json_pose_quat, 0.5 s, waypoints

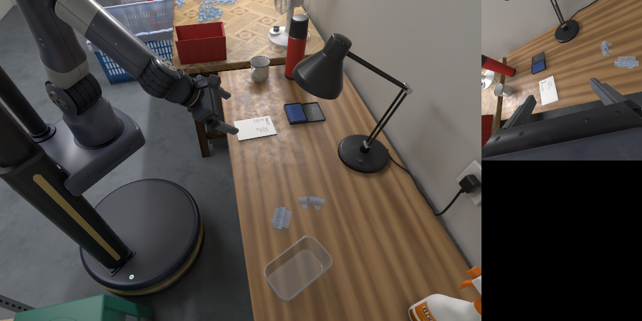R 264 -412 998, 61 -33 -72, -65 -72 -23, 110. Camera -181 -812 1520, 49 40 -77, 60 -80 -3
{"arm": {"position": [0.264, -0.412, 0.998], "rotation": [0.031, 0.849, -0.372, 0.375], "gripper": 0.110}}

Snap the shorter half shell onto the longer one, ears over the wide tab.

{"arm": {"position": [0.274, -0.573, 0.874], "rotation": [0.073, 0.854, -0.451, 0.249]}}
